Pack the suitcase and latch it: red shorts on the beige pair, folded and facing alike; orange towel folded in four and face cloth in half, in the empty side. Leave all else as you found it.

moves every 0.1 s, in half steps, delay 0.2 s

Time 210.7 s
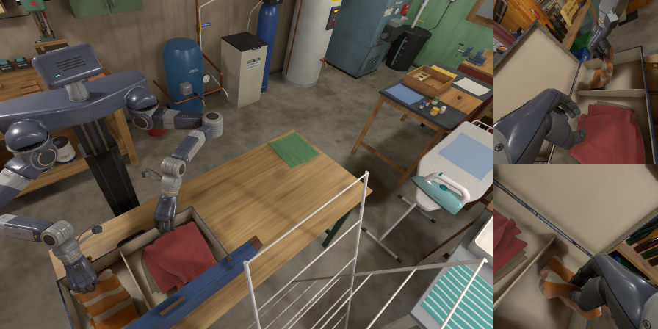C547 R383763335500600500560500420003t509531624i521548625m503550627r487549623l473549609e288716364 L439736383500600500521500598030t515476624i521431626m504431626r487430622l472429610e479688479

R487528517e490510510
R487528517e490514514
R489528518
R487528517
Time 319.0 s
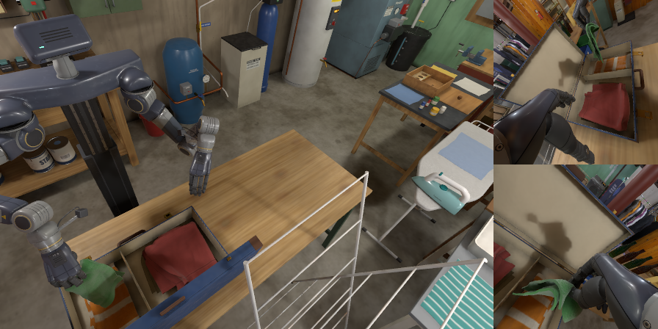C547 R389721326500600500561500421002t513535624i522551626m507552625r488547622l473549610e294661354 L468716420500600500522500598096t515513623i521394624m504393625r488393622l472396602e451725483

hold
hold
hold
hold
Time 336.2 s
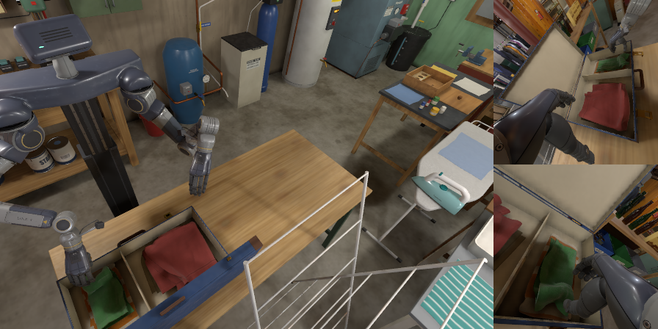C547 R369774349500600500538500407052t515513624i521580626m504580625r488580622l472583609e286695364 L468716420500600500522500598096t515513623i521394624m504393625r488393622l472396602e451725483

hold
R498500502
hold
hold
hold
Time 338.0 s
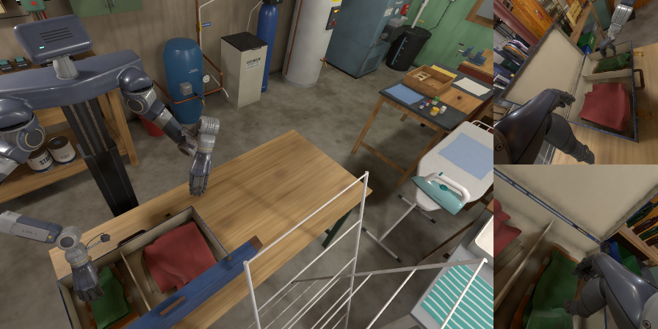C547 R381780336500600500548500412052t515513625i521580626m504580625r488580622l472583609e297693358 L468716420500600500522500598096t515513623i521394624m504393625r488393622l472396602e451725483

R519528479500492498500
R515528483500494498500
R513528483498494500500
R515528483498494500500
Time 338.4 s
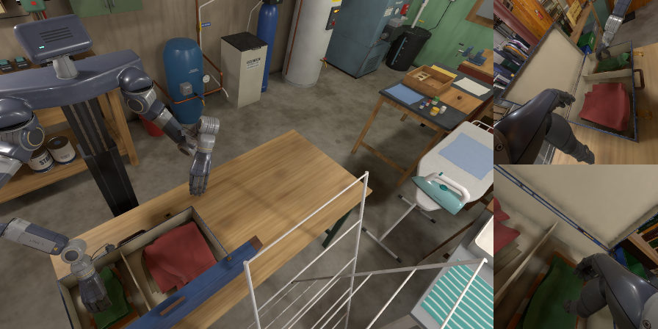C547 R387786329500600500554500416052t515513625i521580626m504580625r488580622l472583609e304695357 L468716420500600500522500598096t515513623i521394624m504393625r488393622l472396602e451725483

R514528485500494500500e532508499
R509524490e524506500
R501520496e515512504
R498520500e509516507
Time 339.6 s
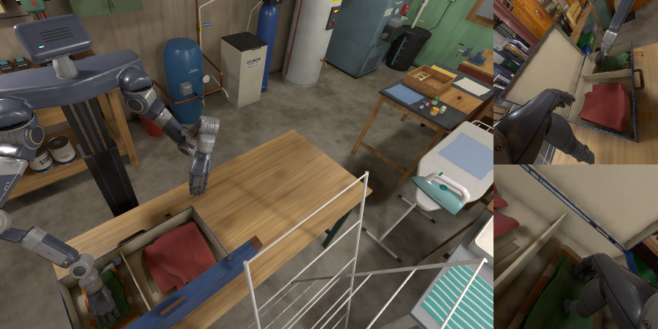C547 R392800323500600500558500418052t514513624i521580626m504579625r488580622l472583609e315702358 L468716420500600500522500598096t515513623i521394624m504393625r488393622l472396602e450725483

R508500488i501501499m500502500
R506500489
R507500491
Rt500502500i500502500
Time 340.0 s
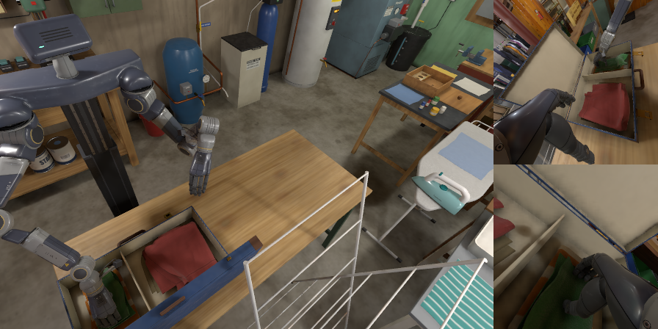C547 R394800321500600500558500418052t515512624i521579626m504580625r488580622l472583609e318701358 L468716420500600500522500598096t515513623i521394624m504393625r488393622l472396602e450725483

hold
hold
hold
Ri500501501
hold
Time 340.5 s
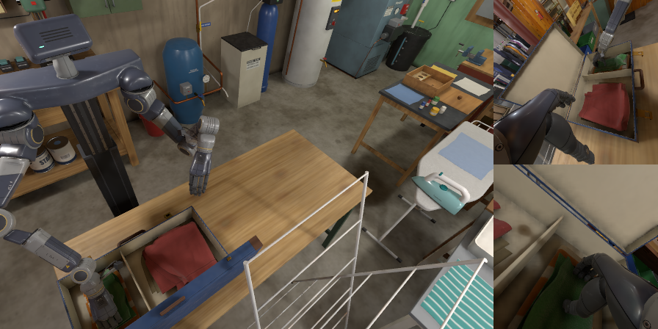C547 R395800319500600500558500418052t515513625i521580625m504580625r488580622l472583609e319701358 L468716420500600500522500598096t515513623i521394624m504393625r488393622l472396602e451725483

hold
Rt500502499
Rm499502501
R498498500
R498492500
R498484500t500501500
R498480502m500501500
R498478502t500499501m501500500e497484492
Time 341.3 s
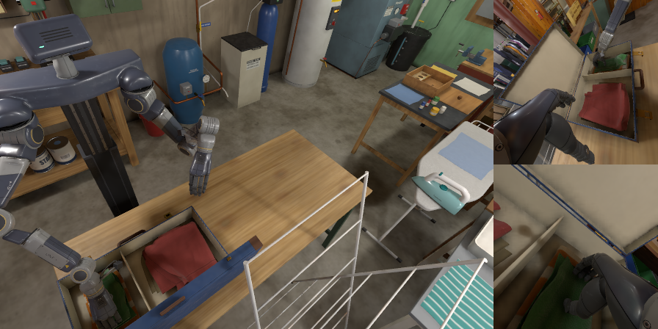C547 R395799319500600500558500418051t515514624i521581626m503581626r488580622l472583609e319700358 L468716420500600500522500598096t515513623i521394624m504393625r488393622l472396602e451725483

R493474507i500499500m501499500e490482491
R488468512e480480491
R485464517m500499499e474478492
R483464517e475478494
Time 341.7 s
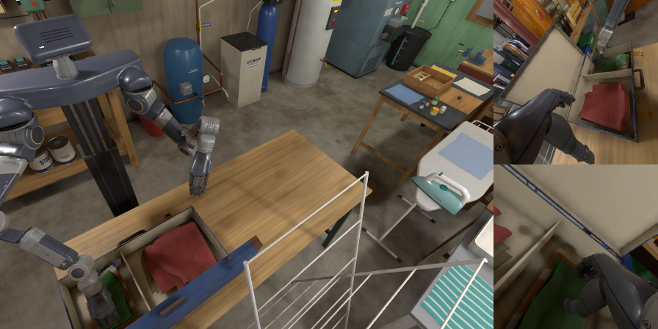C547 R394794320500600500558500418052t515514624i521581626m504581626r488580622l472583609e317697356 L468716420500600500522500598096t515513623i521394624m504393625r488393622l472396602e451725483

R483466517e475480496
R483468519e477480496
R476476528e471486499
R464486541500502500500e459500507
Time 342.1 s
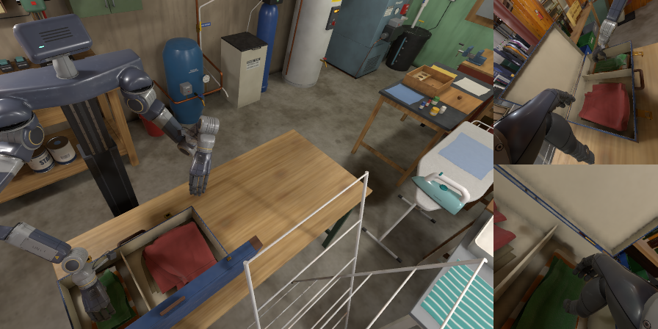C547 R391787323500600500558500418052t515514625i521580626m504581625r488580622l472583609e310693355 L468716420500600500522500598096t515513623i521394624m504393625r488393622l472396602e450725483

R457492548500504500500e452510514
R456494548500504500500e452508516
R456494548500504500500
R457494548
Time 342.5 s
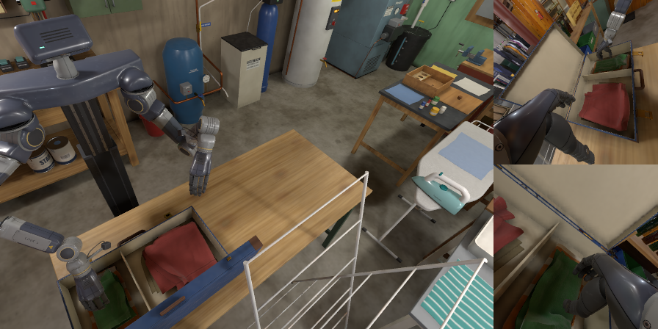C547 R383784332500600500556500417052t515514625i521580626m504581625r488580622l472583609e301692357 L468716420500600500522500598096t515513623i521394624m504393625r488393622l472396602e451725483

R459494548500502500500
R459496548500504500500e461504519
R471496531e477498510
Re494498503
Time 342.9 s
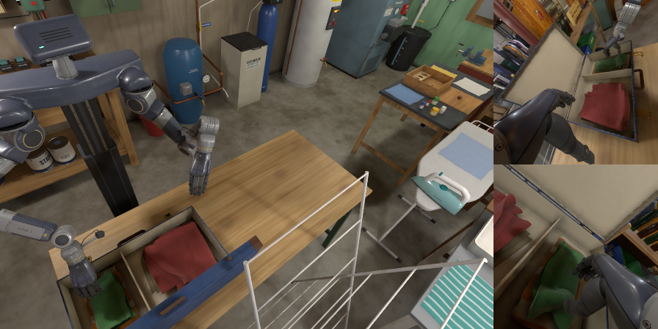C547 R374782342500600499554499416052t515514625i521580626m504581625r488580622l472583609e290695362 L468716420500600500522500598096t515513623i521394624m504393625r488393622l472396602e451725483

R498500502
hold
hold
hold
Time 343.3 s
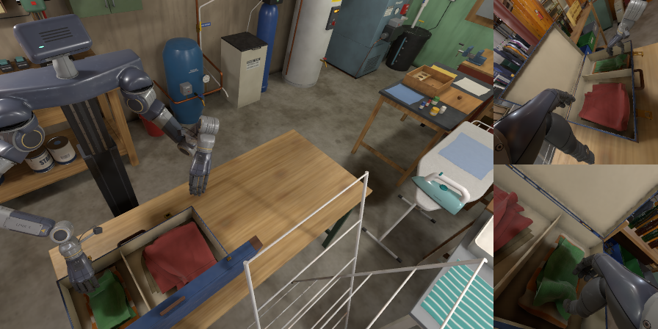C547 R371782345500600499553499415052t515514625i521580626m504581625r488580622l472583609e287695363 L468716420500600500522500598096t515513623i521394624m504393625r488393622l472396602e451725483

hold
hold
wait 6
R500510500t500496500i500504500m500504501r500505500l500504500
R502522498
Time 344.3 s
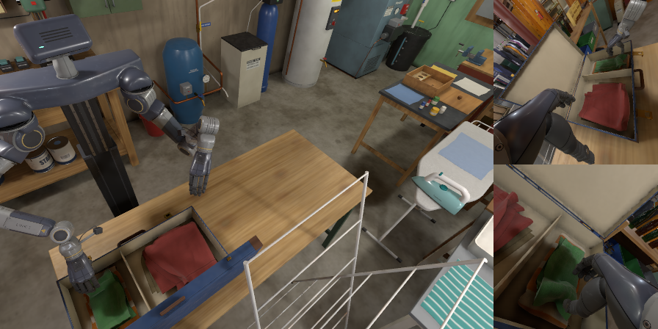C547 R371782345500600500553500415052t515514625i521580626m504581625r488580622l472583609e287695363 L468716420500600500522500598096t515513623i521394624m504393625r488393622l472396602e451725483

R502526498500502500500t500496500m500503500
R502526498
R502524498500502500500
R502524500
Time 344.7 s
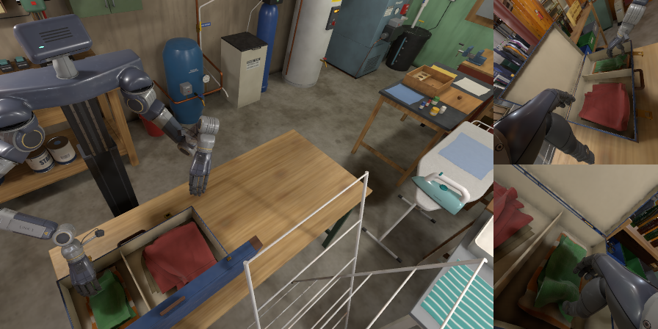C547 R372787344500600500553500415059t515510625i521584626m504584626r488585622l472587609e288698364 L468716420500600500522500598096t515513623i521394624m504393625r488393622l472396602e451725483

R502522500
R500518500
R498516500
R498518502
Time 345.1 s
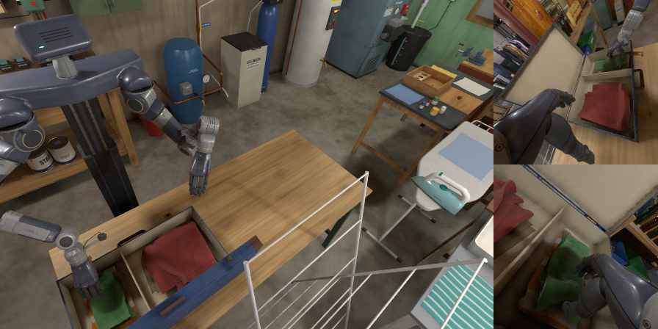C547 R372792344500600500552500415060t515509625i521584626m504584625r488585622l472587609e289702365 L468716420500600500522500598096t515513623i521394624m504393625r488393622l472396602e451725483

R498518502
R498514502e510506498
R500508502
hold
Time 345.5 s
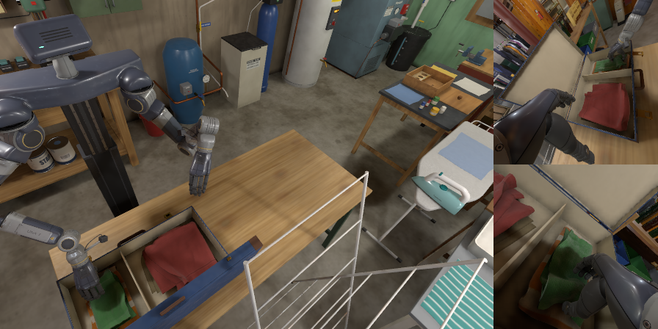C547 R372796343500600500552500415060t515509625i521584626m504584625r488585622l472587609e290704367 L468716420500600500522500598096t515513623i521394624m504393625r488393622l472396602e451725483

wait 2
Rt500503500i500499500m500498500r500498500l500498500
Rt500505500i500496500m500495500r500495500l500496500
Rt500505500l500496500
Rt500504500i500496500m500495500r500495500l500496500
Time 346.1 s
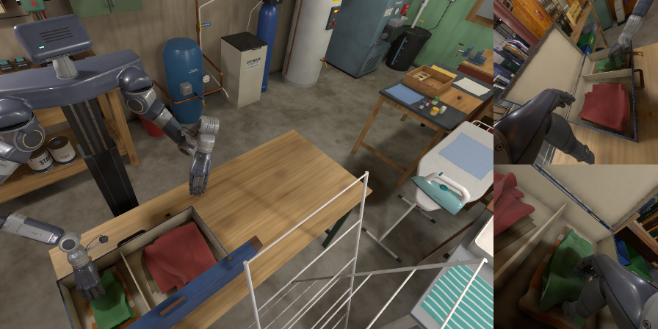C547 R373797343500600500552500415058t515510625i521584626m504583625r488584622l472586610e291704366 L468716420500600500522500598096t515513623i521394624m504393625r488393622l472396602e451725483

Rt500504500i500495500m500495500r500495500l500496500
Rt500504500i500494500m500495500r500495500l500496500
Rt500504500i500494500m500495500r500495500l500496500
Rt500504500i500494500m500495500r500494500l500496500
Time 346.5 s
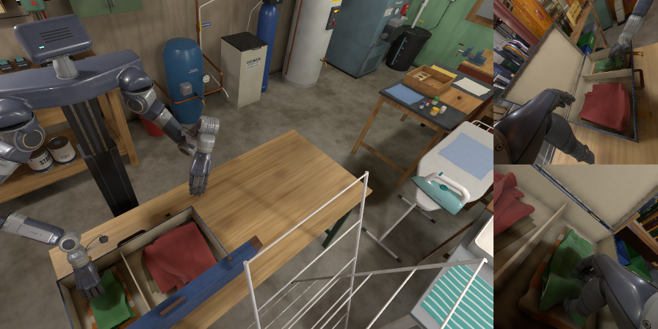C547 R373797343500600500552500415046t515516625i521578626m504577625r488578622l472580610e291704366 L468716420500600500522500598096t515513623i521394624m504393625r488393622l472396602e451725483

Rt500504500i500493500m500495500r500494500l500496500
Rt500505500i500493500m500495500r500494500l500496500
Rt500505500i500493500m500495500r500494500l500496500
Rt500505500i500493500m500495500r500494500l501496500
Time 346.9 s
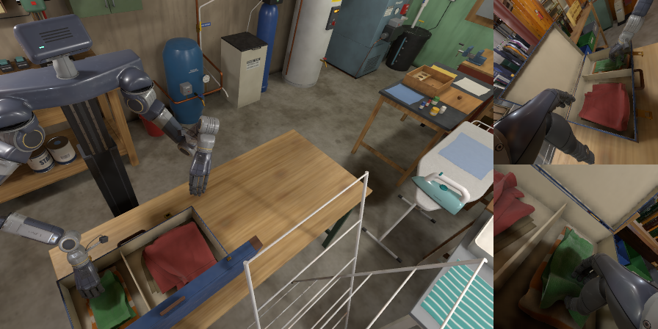C547 R373797343500600500552500415035t515520625i521570626m504571625r488571622l472575610e291704366 L468716420500600500522500598096t515513623i521394624m504393625r488393622l472396602e451725483

Rt500505500i500493500m500495500r500494500l501495500
Rt500505500i500493500m500495500r500494500l500495500
Rt500506500i500493500m500495500r500494500l500495500
Rt500506499i500493499m500495500r500494500l500495500
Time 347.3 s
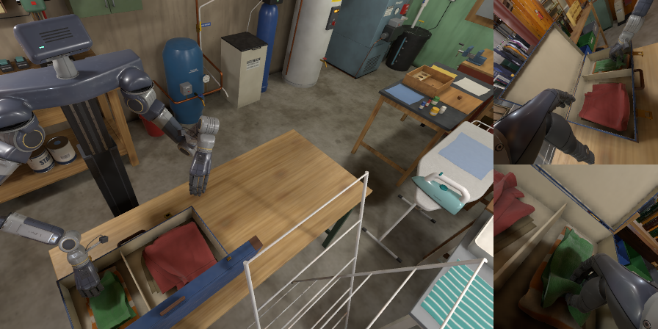C547 R373797343500600500552500415022t515526625i521561626m504565625r488564622l473570610e291704366 L468716420500600500522500598096t515513623i521394624m504393625r488393622l472396602e451725483

Rt500506500i500492499m500495500r500494500l500494500
Rt500506500i500493499m500495500r500494500l500494500
Ri500493499m500495500r500494499l500494500
Rt499508499i500492498m500495500r500494499l500494500
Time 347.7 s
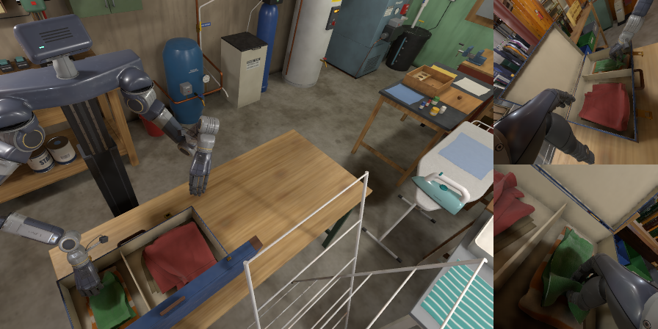C547 R373797343500600500552500415012t516531625i521555626m504559625r488557622l472564610e291704366 L468716420500600500522500598096t515513623i521394624m504393625r488393622l472396602e451725483

Rt499504499i499496499m500494500r500494500l500494500
Rm500494500r500495500l500494500
Rm500494499l500494500
Rt500511497i500494498m500498498l500494499
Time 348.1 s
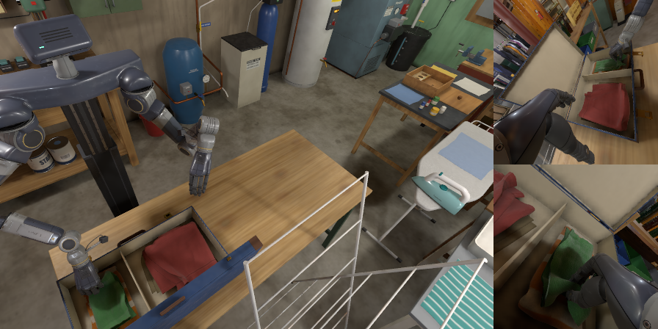C547 R373797343500600500552500415008t515530626i522553626m504554626r488549622l472556610e291704366 L468716420500600500522500598096t515513623i521394624m504393625r488393622l472396602e451725483

Rt502526492i499486495m500494497
Rt504539483i498479490m501491494
Rt505545478i497475488m501488494
hold
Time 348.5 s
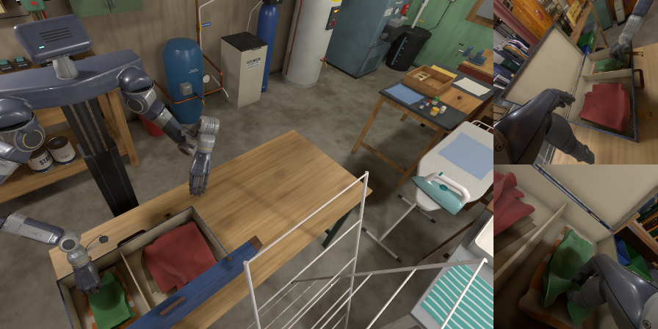C547 R373797343500600500552500415006t516531626i522552626m504552626r488547622l472549609e291704366 L468716420500600500522500598096t515513623i521394624m504393625r488393622l472396602e451725483

hold
R500500500i497475487m501487493
Rt505544477
hold
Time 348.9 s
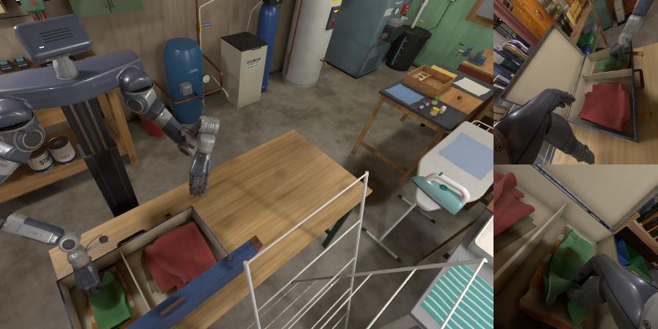C547 R373797343500600500552500415004t515533625i521552626m503552626r488547622l472549609e291704366 L468716420500600500522500598096t515513623i521394624m504393625r488393622l472396602e451725483

R500498502
Ri496474487
R500498500
hold
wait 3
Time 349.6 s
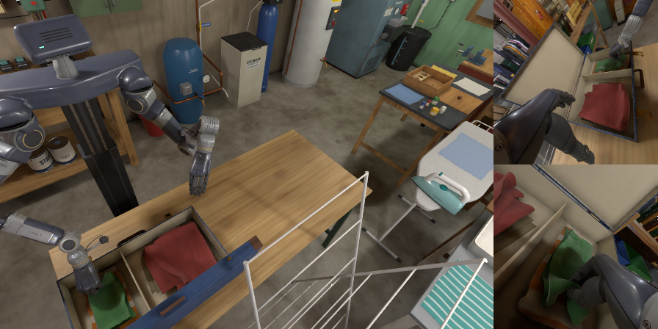C547 R373797343500600500552500415004t515533625i522552626m501552626r488547622l472549609e291704366 L468716420500600500522500598096t515513623i521394624m504393625r488393622l472396602e451725483

R500498500
hold
hold
R500500502
hold
hold
R500498500
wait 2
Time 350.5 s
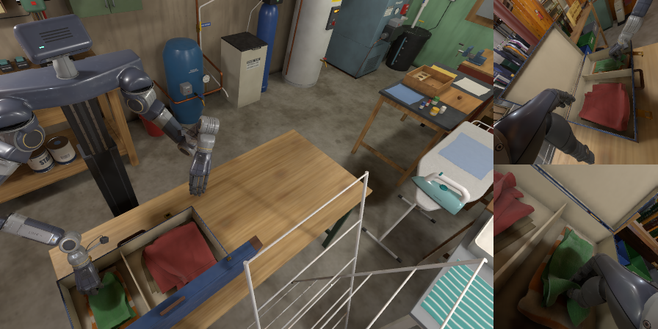C547 R373797343500600500552500415004t515533625i522552626m501552626r488547622l472549609e292704366 L468716420500600500522500598096t515513623i521394624m504393625r488393622l472396602e451725483

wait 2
R500498500
R502492500
R502486498
R502482498500498500500
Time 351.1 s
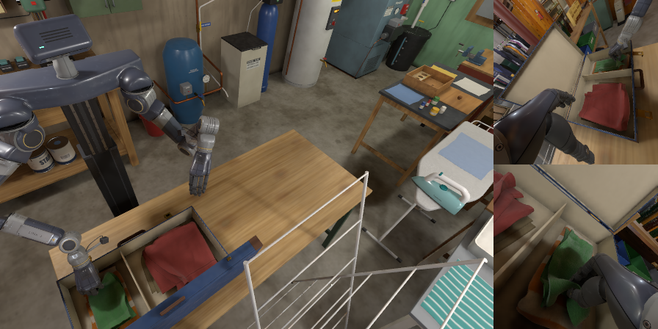C547 R373797342500600500552500415004t515533625i522552626m501552626r488547622l472549609e292704366 L468716420500600500522500598096t515513623i521394624m504393625r488393622l472396602e451725483

R503482495
R503482495500498500500
R504482497
R503482495500498500500
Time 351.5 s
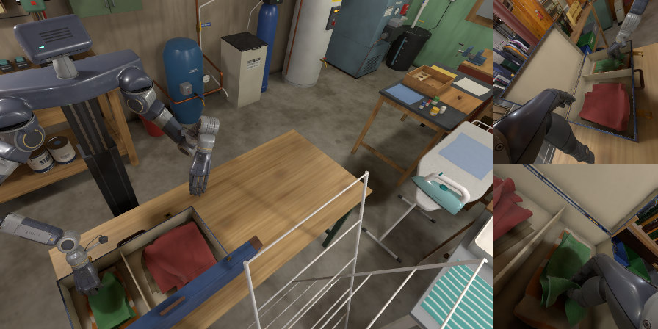C547 R374793341500600500553500415004t515533625i522552626m501552626r488547622l472549609e292702364 L468716420500600500522500598096t515513623i521394624m504393625r488393622l472396602e451725483

R505480495
R507480493500498500500
R507480493
R507480495e510480486
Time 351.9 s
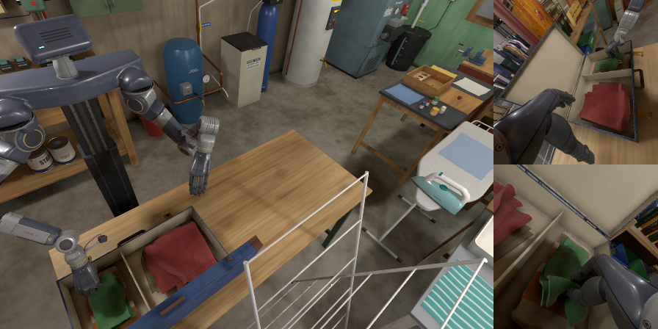C547 R375789340500600500554500416004t515533625i522552626m501552626r488547622l472549609e292699363 L468716420500600500522500598096t515513623i521394624m504393625r488393622l472396602e451725483

R505480495500498500500
R503488495
hold
hold
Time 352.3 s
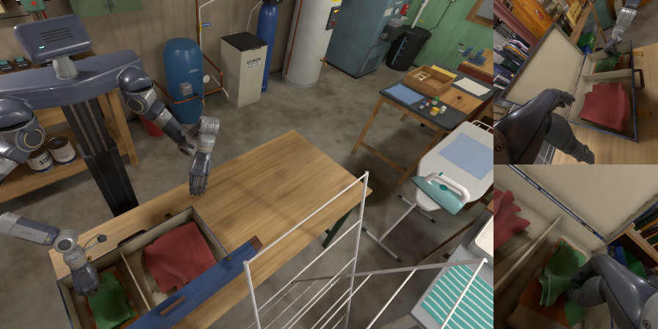C547 R377785338500600500555500416004t515533625i522552626m501552626r488547622l472549609e293695360 L468716420500600500522500598096t515513623i521394624m504393625r488393622l472396602e451725483

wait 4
R498498502
hold
hold
hold
R497498505t504540481i497478489m504490495r499502501l500502501
R497496505t501517496i499500500m502507501r498515504l496514503
R495496505t499479502i500533503m501534502r497542503l497540500
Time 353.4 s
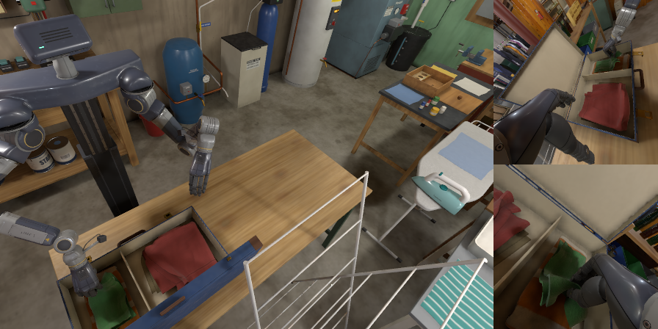C547 R377785338500600500555500416004t515533625i522552626m501552626r488547622l472549609e293695360 L468716420500600500522500598096t515513623i521394624m504393625r488393622l472396602e451725483

R495494505t499461500i500545500m500543500r498545500l499543497
R497494507t500453497i499542497m501537498r500537497l503532495
R497494507t500472496i499521496m501518497r503518496l502515495
R495496507t500491498i500510497m500509498r503509498l503508496
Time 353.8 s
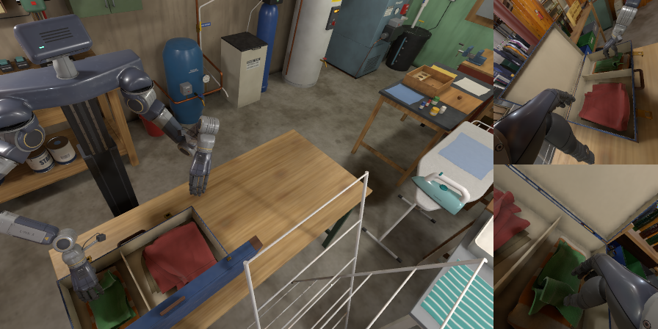C547 R376784339500600500555500416063t515509627i522586629m503587628r484588625l469589609e292695360 L468716420500600500522500598096t515513623i521394624m504393625r488393622l472396602e451725483

R495496505i500505498
R497496507
R495496507m500501500
R495496507
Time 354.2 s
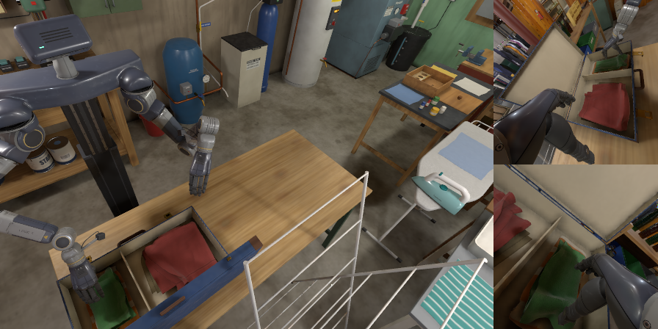C547 R376783340500600500555500416092t515492624i521597627m504601625r487601622l472599605e291694361 L468716420500600500522500598096t515513623i521394624m504393625r488393622l472396602e451725483

R495496507
R495496505
R495496505
R495496507
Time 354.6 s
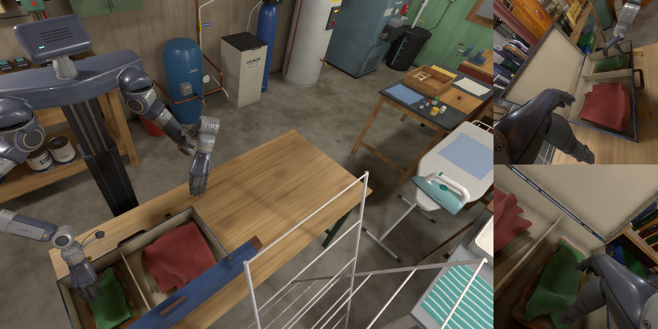C547 R375783341500600500555500416092t515492624i521597627m504601625r488602622l473599605e290694361 L468716420500600500522500598096t515513623i521394624m504393625r488393622l472396602e451725483

R495496507
R497496507
R495496507
R495496507
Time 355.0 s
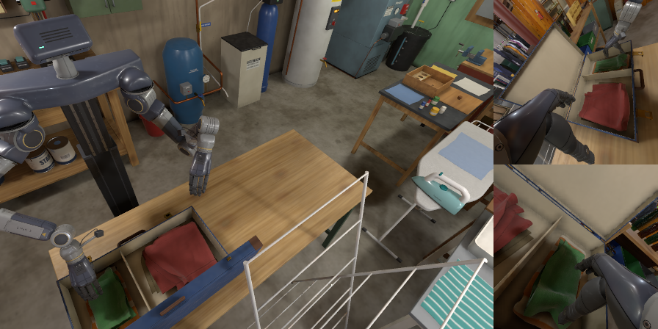C547 R374782342500600500555500416091t515492624i521597627m504601625r488602622l473599605e289694362 L468716420500600500522500598096t515513623i521394624m504393625r488393622l472396602e451725483

R495496507
R495496507
R495496507
R495496505
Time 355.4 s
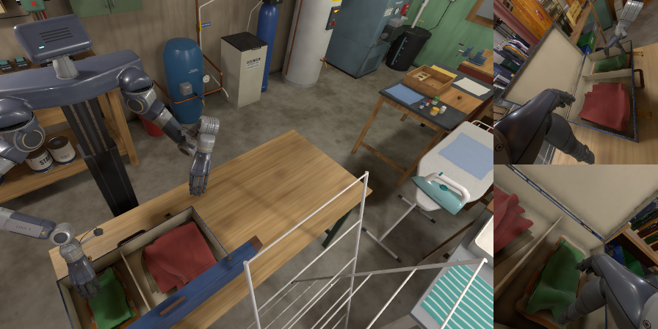C547 R373782343500600500555500416091t515492624i521597627m504601625r488602622l473599605e288694362 L468716420500600500522500598096t515513623i521394624m504393625r488393622l472396602e451725483

R495496505
R497496507
R497494507
R497490505
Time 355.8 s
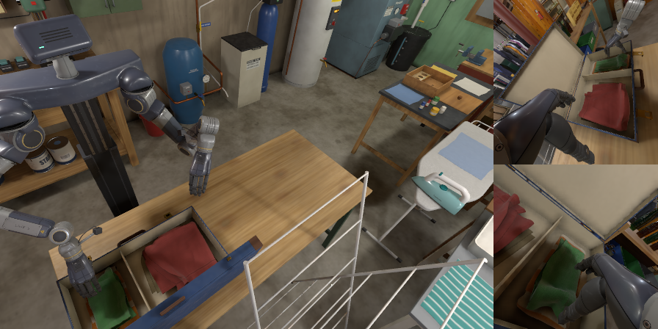C547 R372781344500600500555500416091t515492624i521597627m504601625r488602622l473599605e287694362 L468716420500600500522500598096t515513623i521394624m504393625r488393622l472396602e451725483

R496486503e501486494
R498484502
R498482502
R498482502
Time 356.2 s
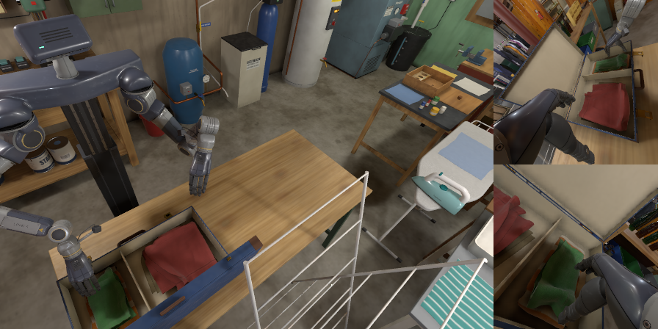C547 R372779345500600500555500416091t515492624i521597627m504601625r488602622l473599605e287692362 L468716420500600500522500598096t515513623i521394624m504393625r488393622l472396602e451725483

R498482502
R498484502
R498484502
R498490502
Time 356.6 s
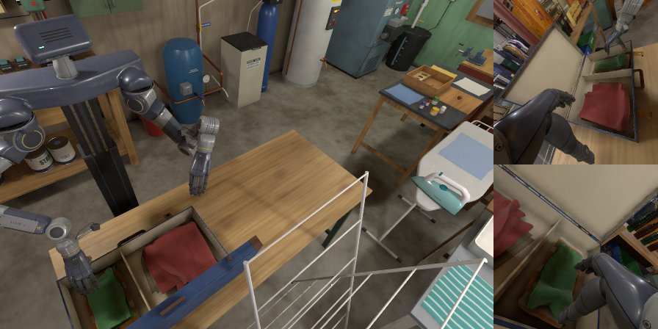C547 R372775345500600500555500416091t515492624i521597627m504601625r488602622l473599605e286690362 L468716420500600500522500598096t515513623i521394624m504393625r488393622l472396602e451725483

hold
hold
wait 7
R498510498500498500500t500504500i500503499m500495500r500496500l500495502
R497522496500494500500t500511500i500496499m500488500r500489500
